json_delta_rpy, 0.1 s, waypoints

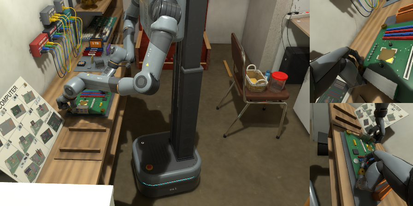R 344 -36 30, 0 -1 -100, 85 52 0, 9, tips 17 28 108, 25 63 109, 6 44 74, -13 40 67. L 559 108 30, 0 0 -100, -67 75 0, 8, tips 18 -29 107, 25 -64 109, 6 -44 75, -13 -40 67. Base. Camera 365 1248 872, -18 -78 -60, -97 23 0

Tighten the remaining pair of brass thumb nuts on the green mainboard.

{"right": {"position": {"x": 0.5, "y": 0.0, "z": 0.7}, "rotation": {"roll": 0.1, "pitch": 0.3, "yaw": -0.2}, "grip": 0.00, "thumb": {"thumb_x": 0.8, "thumb_y": 8.0, "thumb_z": -3.8}, "index": {"index_x": -0.9, "index_y": -8.4, "index_z": -4.8}, "middle": {"middle_x": 0.0, "middle_y": 0.0, "middle_z": -2.0}, "ring": {"ring_x": 0.0, "ring_y": 0.0, "ring_z": -2.0}}, "left": {"position": {"x": 0.1, "y": 0.2, "z": 0.4}, "rotation": {"roll": -0.5, "pitch": -0.7, "yaw": 0.0}, "thumb": {"thumb_x": -0.1, "thumb_y": 1.0, "thumb_z": -0.1}, "index": {"index_x": 0.4, "index_y": 0.6, "index_z": -0.2}, "middle": {"middle_x": 0.0, "middle_y": -0.1, "middle_z": -0.5}, "ring": {"ring_x": -0.1, "ring_y": -0.2, "ring_z": -0.7}}, "base": {"forward": -0.1, "left": 0.0, "turn_left": 0.0}}
